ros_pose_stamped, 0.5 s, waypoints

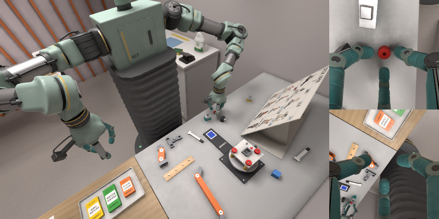R 398 -335 314, 0 0 -100, -100 0 0, 44, tips 0 -30 146, 26 15 146, -26 15 146. L 352 263 34, 0 0 -100, -94 -33 0, 35, tips 0 25 146, 22 -13 146, -22 -13 146. Base. Camera 742 -256 725, -63 30 -72, 55 82 -14
right_pose: {position: {x: 0.3976, y: -0.3354, z: 0.3140}, orientation: {x: -0.706, y: 0.708, z: -0.001, w: 0.001}}
right_gripper: {position: 0.0441}
right_thumb: {thumb_x: 0.0000, thumb_y: -0.0299, thumb_z: 0.1463}
right_index: {index_x: 0.0260, index_y: 0.0152, index_z: 0.1462}
right_middle: {middle_x: -0.0259, middle_y: 0.0153, middle_z: 0.1462}
left_pose: {position: {x: 0.3521, y: 0.2631, z: 0.0342}, orientation: {x: 0.817, y: -0.577, z: 0.000, w: 0.001}}
left_gripper: {position: 0.0346}
left_thumb: {thumb_x: 0.0000, thumb_y: 0.0253, thumb_z: 0.1462}
left_index: {index_x: 0.0216, index_y: -0.0130, index_z: 0.1461}
left_middle: {middle_x: -0.0221, middle_y: -0.0127, middle_z: 0.1465}
base: {forward: 0.0000, left: 0.0000, turn_left: 0.000}

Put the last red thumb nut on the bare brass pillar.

right_pose: {position: {x: 0.3973, y: -0.3353, z: 0.3141}, orientation: {x: -0.705, y: 0.709, z: -0.002, w: 0.001}}
right_gripper: {position: 0.0442}
right_thumb: {thumb_x: 0.0000, thumb_y: -0.0306, thumb_z: 0.1459}
right_index: {index_x: 0.0262, index_y: 0.0155, index_z: 0.1463}
right_middle: {middle_x: -0.0262, middle_y: 0.0155, middle_z: 0.1463}
left_pose: {position: {x: 0.3518, y: 0.2633, z: 0.0141}, orientation: {x: 0.814, y: -0.581, z: 0.001, w: 0.000}}
left_gripper: {position: 0.0222}
left_thumb: {thumb_x: 0.0000, thumb_y: 0.0184, thumb_z: 0.1462}
left_index: {index_x: 0.0168, index_y: -0.0096, index_z: 0.1461}
left_middle: {middle_x: -0.0156, middle_y: -0.0092, middle_z: 0.1465}
base: {forward: 0.0000, left: -0.0001, turn_left: 0.001}
